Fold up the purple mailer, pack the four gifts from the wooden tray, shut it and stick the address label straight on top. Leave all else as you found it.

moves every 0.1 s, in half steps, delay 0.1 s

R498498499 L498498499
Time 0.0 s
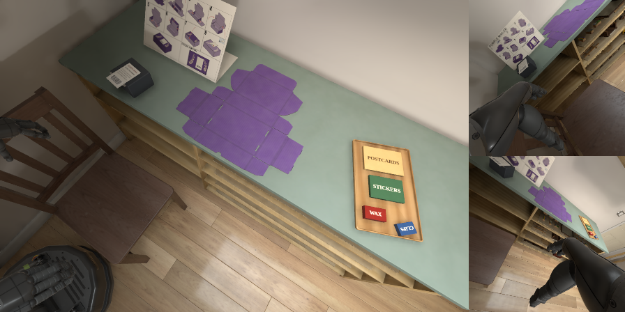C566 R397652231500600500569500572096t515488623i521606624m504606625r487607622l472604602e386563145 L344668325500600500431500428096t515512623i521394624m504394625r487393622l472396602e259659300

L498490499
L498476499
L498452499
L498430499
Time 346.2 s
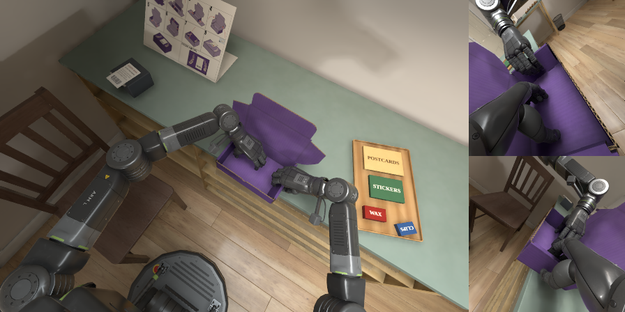C566 R550694302488599508418485555018t515539622i521572625m504572625r487572621l473575609e567655212 L520698329501600501414500550072t515496625i521408626m503409625r487406622l472406608e433650307

hold
R508496494t502517493i499485496m501490497l500499500
Rt502519492i499484496m500489497r501495499
Ri500483496
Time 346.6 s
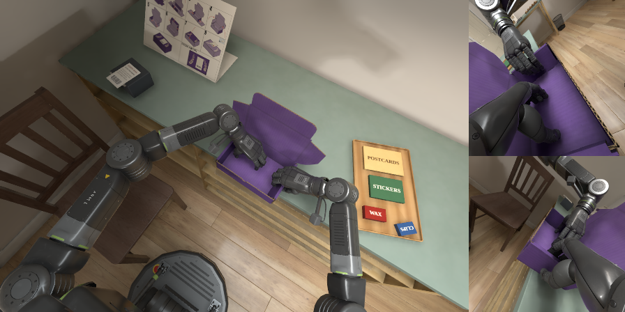C566 R550694302488599508418486555018t515540622i521572625m504572625r487572622l473574609e568654212 L520698329501600500414500550072t515496625i521408626m503408625r487406622l472406608e433650307

Rt503520491i500482495m500488496l500499500
Rt503521490
Rt503522490i499481495r500494499
Rm501488496l499499500
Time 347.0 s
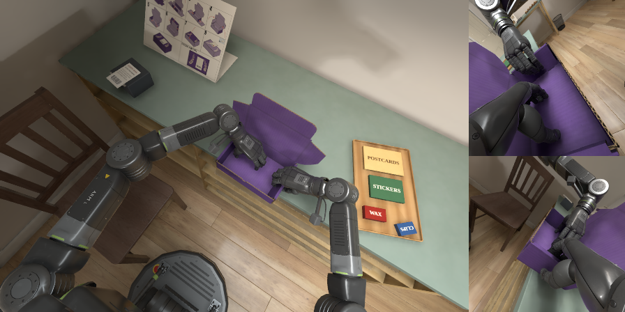C566 R550694302488599508418486555017t515540622i521572625m504572625r488572622l473573609e568654212 L520698329501600500414500550072t515496625i521408626m503408625r487406622l472406608e433650307

R510498494502502501500t503523489i499480494m501487496r500494498
R510496494505502505500t504525488i500479494r501493498l500498500
R509496496506502508500
R507496496507502510500t504526487i500479494m500487496l500498500
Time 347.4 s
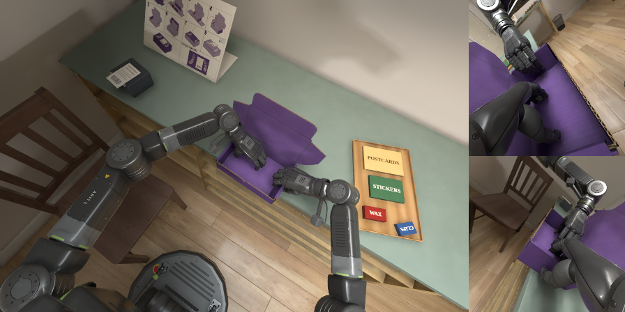C566 R551694302485598510418482555013t515541622i521569625m504570625r488570621l473572609e568655211 L520698329501600501414500550073t515496625i521407626m504408625r487406622l472406608e433650307

R505494497507502510500t504526486m500488496r500495499l500498500
R503494497509502513500t504527486i499482494r500495499l500498500
R500492500509502513500t504526486i499483494m500493498r500498500l500498500e505506491
R500492500509502513500t504528484i499482493m500492497r500498500l500498500
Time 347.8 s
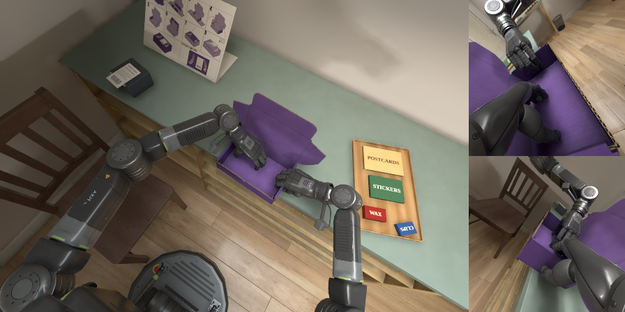C566 R552695301478596515420473554004t516545621i522564624m504564623r488565620l473570609e568658209 L520698329501600500414500551073t515497625i521408626m504409625r487406622l472406608e433650307

R500490500506500508500i499481493m500491497r500497500l500498500
Rt504529483i498481492m501490496r500496499
Rt504529484l500497500
R499492502501502502500
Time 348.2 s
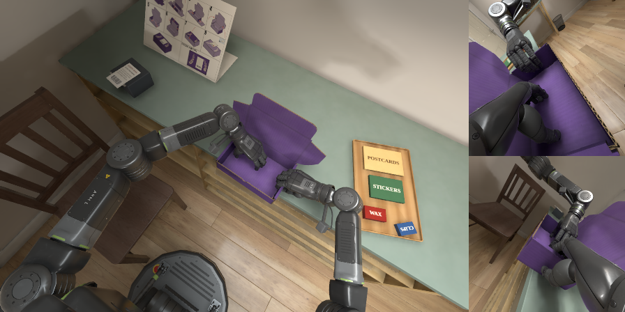C566 R552694301474595518421469553004t515545622i521563624m504563624r488565621l473569609e569659208 L520698329501600500414500551073t515497625i521408626m504408625r487406622l472406608e433650307

hold
hold
R498494499t503523488i500486495m500493497
R498498499t501508497i500495499m500497499r500499500l500499500
Rt500499500i500501500m500501500r500501500l500501500
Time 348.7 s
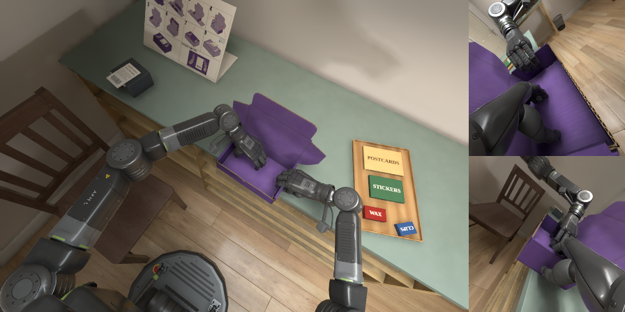C566 R552694301474595518421468553004t515544622i520563624m505563624r488565621l472569609e569659208 L520698329501600500414500550073t515497625i521408626m504408625r487406622l472406608e433650307

R498500499t500499500i500501500m500501500r500502500l500502500
R498496501499500498500t500499500i500502500m500502500r500502500l500502500
R495488503496500493500t500499500i500502500m500502500r500503500l500503500
R493474509493500488500t500493500i500506500m500506500r500506500l500505500
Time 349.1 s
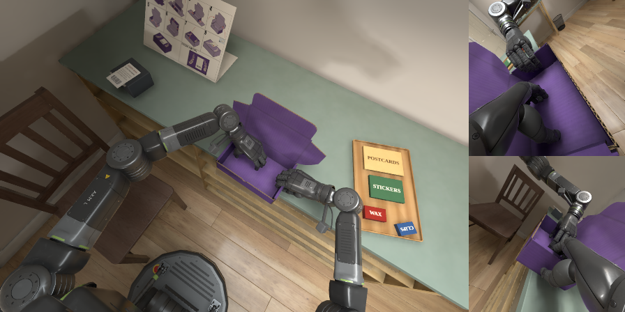C566 R551694301474595518422468553009t515541623i520565625m504565625r488567621l472571609e569659208 L520698329501600501414500550073t515497625i521408626m504408625r487406622l472406608e433650307

R493464510489500487500t500485500i500506500l500504500
R497458510489500487500t500483500m500503500r500502500l500501500
R502456507491502489500t500490501i501500501m500499501r500499501l500497500
R505452505493500490500t500497501i501498501r500498501
